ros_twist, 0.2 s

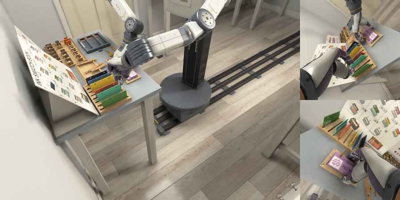R 585 13 826, -1 7 -100, 98 -17 -2, 75, tips 15 2 125, 21 92 126, 4 91 125, -12 91 121, -27 92 108. L 731 169 938, 28 -17 -95, 24 97 -10, 13, tips 15 -33 124, 23 -61 125, 7 -61 125, -10 -40 66, -21 -39 60. Base. Camera 1072 717 1467, -46 -51 -72, -69 72 -6

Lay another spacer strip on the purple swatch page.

right_twist: {linear: {x: 0.000, y: 0.000, z: 0.010}, angular: {x: 0.00, y: 0.00, z: 0.00}}
right_gripper: {position: 0.074}
right_thumb: {thumb_x: 0.000, thumb_y: 0.000, thumb_z: 0.000}
right_index: {index_x: 0.000, index_y: 0.000, index_z: 0.000}
right_middle: {middle_x: 0.000, middle_y: 0.000, middle_z: 0.000}
right_ring: {ring_x: 0.000, ring_y: 0.000, ring_z: 0.000}
right_little: {little_x: 0.000, little_y: 0.000, little_z: 0.000}
left_twist: {linear: {x: 0.000, y: 0.000, z: 0.000}, angular: {x: 0.00, y: 0.00, z: 0.00}}
left_gripper: {position: 0.014}
left_thumb: {thumb_x: 0.000, thumb_y: 0.000, thumb_z: 0.000}
left_index: {index_x: 0.000, index_y: 0.000, index_z: 0.000}
left_middle: {middle_x: 0.000, middle_y: 0.000, middle_z: 0.000}
left_ring: {ring_x: 0.000, ring_y: 0.000, ring_z: 0.000}
left_little: {little_x: 0.000, little_y: 0.000, little_z: 0.000}
cmd_vel: {linear: {x: 0.000, y: 0.000}, angular: {z: 0.00}}
